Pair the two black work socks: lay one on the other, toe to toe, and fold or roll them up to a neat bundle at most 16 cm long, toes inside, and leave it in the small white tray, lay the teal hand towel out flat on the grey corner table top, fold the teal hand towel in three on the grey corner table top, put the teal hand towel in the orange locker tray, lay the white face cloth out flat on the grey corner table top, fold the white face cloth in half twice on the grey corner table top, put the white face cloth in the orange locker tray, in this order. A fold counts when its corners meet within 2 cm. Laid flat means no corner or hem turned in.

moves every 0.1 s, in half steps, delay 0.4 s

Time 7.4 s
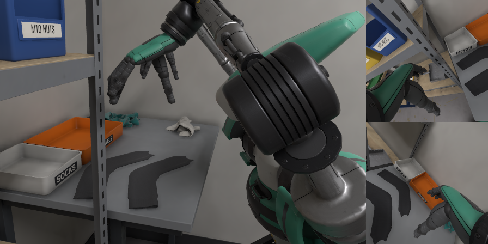C517 R483540517500600500400500490096t515488623i521606624m504606625r487607622l472604602e563551536 L481536405500600500600500510096t515512623i521394624m504394625r487393622l472396602e526518329

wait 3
Re502498502 Le502494498
R500502500e504496504 L500502500e502490496
Re508492504 Le504486494
Re510490504 L500502500e502484494
R498500498e512484505 Le504482494
Re518478503 Le506478494
Re522474503 Le506476494
Re526470501 Le506472492
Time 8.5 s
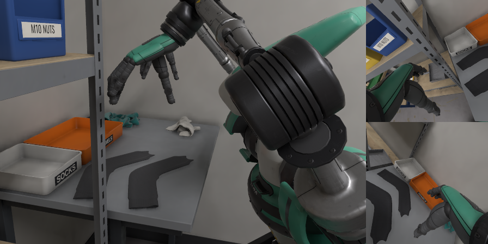C517 R483541517500600500400500490096t515488623i521606624m504606625r487607622l472604602e564551536 L480537405500600500600500510096t515512623i521394624m504394625r487393622l472396602e526516328

Re530464501 Le506470492
R502500500502500500500e532460501 L500502500e506470494
R500500500e532458499 Le508468494
Re530458499 Le508466494
Re530456501 Le508466494
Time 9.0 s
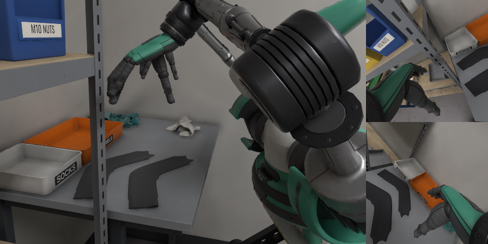C517 R483541517500600500400500490096t515488623i521606624m504606625r487607622l472604602e570543537 L480537405500600500600500510096t515512623i521394624m504394625r487393622l472396602e528508326

Re530454501 Le508464496
Re526454501 Le506466496
Re524456501 Le506466498
Re522456501 Le506466498
Re520456501 Le504466498
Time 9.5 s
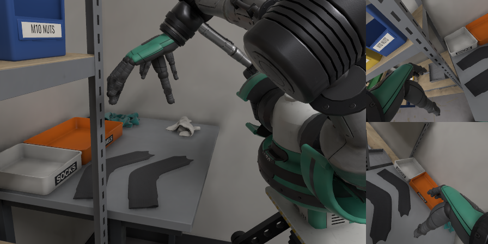C517 R482541517500600500400500490096t515488623i521606624m504606625r487607622l472604602e578532537 L480537405501600500600500509096t515512623i521394624m504394625r487393622l472396602e530500325

Re520454501 Le504464500
Re518454501 Le504464500
Re516454501 L500500500e504466502
Re514458501 Le502468502
Re512458503 Le502468502
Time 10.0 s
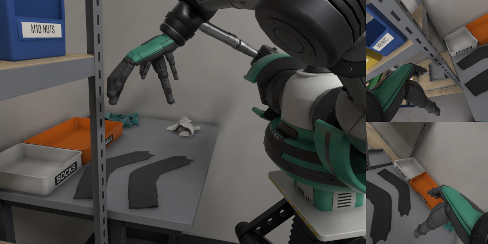C517 R483541517501600500400501490096t515488623i521606624m504606625r487607622l472604602e582523537 L480537405501600500600499510096t515512623i521394624m504394625r487393622l472396602e531493325

Re512456503 Le502466502
Re510454502 Le502464504
R502500500e510454502 Le500466504
Re508454502 Le500466504
Re506454502 L500500500e498466506
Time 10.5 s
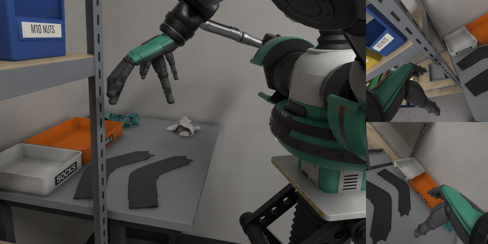C517 R482541517500600500400500490096t515488623i521606624m504606625r487607622l472604602e586510538 L480537405501600500600499509096t515512623i521394624m504394625r487393622l472396602e532482325

Re504454502 Le498466506
Re504456502 L500498500e498466506
Re502462502 Le498472506
Re502468502 Le496478504
Re500474502 L500500500e496482504
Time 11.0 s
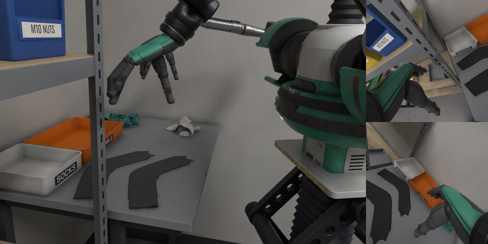C517 R483541517500600500400500491096t515488623i521606624m504606625r487607622l472604602e588498538 L481537405501600500600499509096t515512623i521394624m504394625r487393622l472396602e532474326

Re500476500 Le498482504
R500498500502500500500e500480500 Le498486504
Re498482500
L500496500
Re500492500 Le500492502
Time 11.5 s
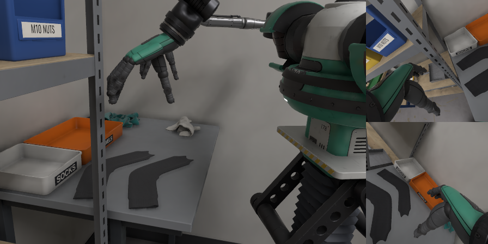C517 R483541516500600500400500491096t515488623i521606624m504606625r487607622l472604602e588491539 L481537405501600500600499509096t515512623i521394624m504394625r487393622l472396602e531468327

L500498500
hold
hold
hold
hold
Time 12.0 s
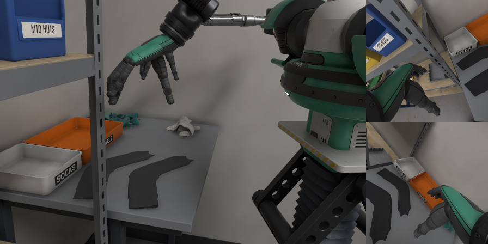C517 R483540517500600500400500491096t515488623i521606624m504606625r487607622l472604602e588487539 L481537405501600500600499509096t515512623i521394624m504394625r487393622l472396602e531465328

hold
L502500502500502500500
L506506508500504500500e492512500
L509512514500508500500e488522497
L513516519500512498500e486530497
L515522523502514498500e484540497
L519522529504516498500e482550495
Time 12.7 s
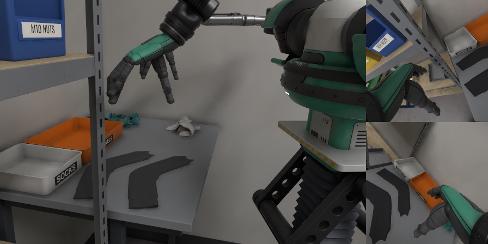C517 R483541517500600500400500491096t515488623i521606624m504606625r487607622l472604602e588487539 L481537405501600500600499509096t515512623i521394624m504394625r487393622l472396602e531465328

L521524533504518498500e482552495
L522526535504520498500e482562495
L524526537506522498500e484570493
Re500500500 L526524535508520498500e486582493
L524522535510520500500e492590492
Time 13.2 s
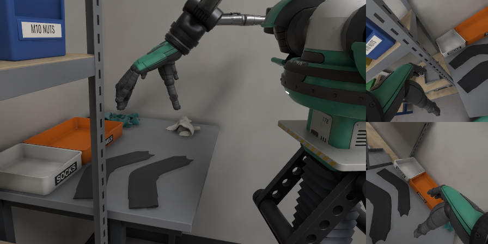C517 R483540517500600500400500491096t515488623i521606624m504606625r487607622l472604602e588487539 L485542411502600501600498497096t515512623i521394624m504394625r487393622l472396602e527474327

Re500500500 L523520531512518501500e498596494
L521518527514516503500e504596496
L519520523514512503500e510602496
L513514517514508505500e520606497
L508514506512506505500e530606497
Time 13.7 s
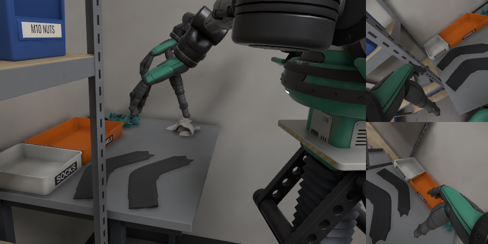C517 R483540517500600500400500491096t515488623i521606624m504606625r487607622l472604602e588487539 L491548421504600507598498478096t515512623i521394624m504394625r487393622l472396602e523493326

L502518496512502505500e538604496
L499520486510496504500e546602496
L495524474508492506500e556598499
L494526464506490504500e564592499
L492532456502486502500e568584499
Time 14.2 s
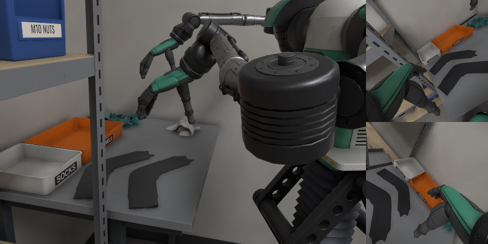C517 R483540517500600500400500491096t515488623i521606624m504606625r487607622l472604602e588487539 L494552425501598519595504470096t515512623i521394624m504394625r487393622l472396602e529523325

L492538448498484502500e572576501
L497542440496482502500e576568501
L501546432494482500500e578560500
L503548428490480498500e578552500
L507548426488480497500e576542501
